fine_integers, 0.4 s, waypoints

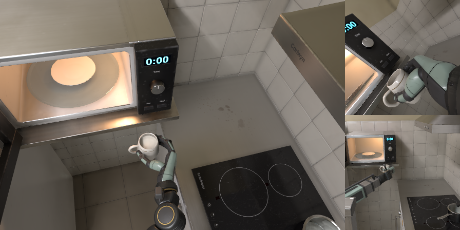R 598 -376 328, 86 49 -16, 50 -87 0, 60, tips 15 9 124, 21 83 125, 4 84 125, -13 86 122. Camera 244 -291 1045, 52 -22 -83, -27 -96 8
59846,-37600,32776,-20974,-5569,-17822,5982,1472,879,12423,2086,8279,12516,394,8443,12548,-1255,8574,12161

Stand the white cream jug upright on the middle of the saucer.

61438,-30275,41593,-20857,-5621,-17878,4490,1698,3451,12052,2085,7105,12388,428,7225,12343,-1226,8246,12154
